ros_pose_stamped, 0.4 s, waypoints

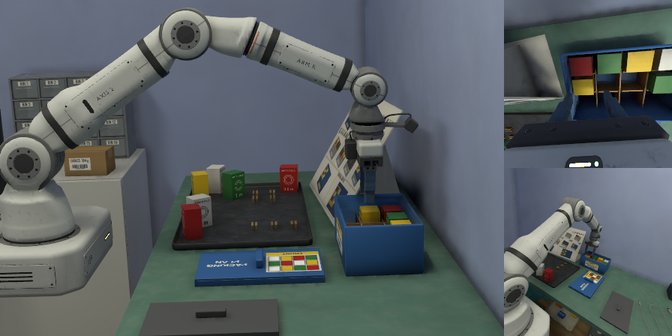R 739 56 114, -1 10 -100, 2 -100 -10, 58. Base. Camera 572 -1500 520, -4 98 -22, 100 4 -4
pose: {position: {x: 0.7387, y: 0.0559, z: 0.1136}, orientation: {x: -0.999, y: -0.012, z: 0.003, w: 0.048}}
gripper: {position: 0.0585}
base: {forward: 0.0000, left: 0.0000, turn_left: 0.000}

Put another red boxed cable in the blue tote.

pose: {position: {x: 0.6518, y: 0.0702, z: 0.1443}, orientation: {x: -0.998, y: -0.040, z: 0.002, w: 0.040}}
gripper: {position: 0.0603}
base: {forward: 0.0002, left: 0.0000, turn_left: 0.000}
